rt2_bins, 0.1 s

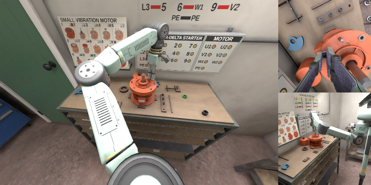R 752 9 163, -4 4 -100, -92 38 5, 9. Base. Head 9 43. Camera 238 13 495, 72 11 -68, 15 -99 0

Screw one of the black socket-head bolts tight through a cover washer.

0 128 128 128 126 130 87 240 128 128 128 128 128
